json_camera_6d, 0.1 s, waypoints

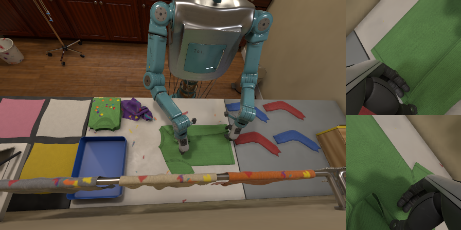R 46 173 900, -17 19 97, 25 96 -14, 26, tips 15 26 124, 21 68 125, 4 67 125. L 337 105 964, -9 3 100, 1 -100 3, 26, tips 15 -26 125, 21 -68 126, 4 -67 125. Base. Camera 905, 9 -45 -89
{"right": {"position": [0.046, 0.173, 0.900], "rotation": [0.953, -0.221, 0.207, 0.253, 0.957, -0.142], "gripper": 0.026, "thumb": [0.015, 0.026, 0.124], "index": [0.021, 0.068, 0.125], "middle": [0.004, 0.067, 0.125]}, "left": {"position": [0.337, 0.105, 0.964], "rotation": [-0.996, -0.013, -0.093, 0.010, -0.999, 0.030], "gripper": 0.026, "thumb": [0.015, -0.026, 0.125], "index": [0.021, -0.068, 0.126], "middle": [0.004, -0.067, 0.125]}, "base": [0.000, 0.000, 0.000]}

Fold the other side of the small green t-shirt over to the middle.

{"right": {"position": [0.050, 0.187, 0.893], "rotation": [0.953, -0.221, 0.206, 0.270, 0.929, -0.253], "gripper": 0.026, "thumb": [0.015, 0.026, 0.124], "index": [0.021, 0.067, 0.125], "middle": [0.004, 0.067, 0.125]}, "left": {"position": [0.337, 0.120, 0.959], "rotation": [-0.996, -0.013, -0.093, -0.004, -0.982, 0.189], "gripper": 0.026, "thumb": [0.015, -0.026, 0.125], "index": [0.021, -0.067, 0.125], "middle": [0.004, -0.067, 0.126]}, "base": [0.000, 0.000, 0.000]}
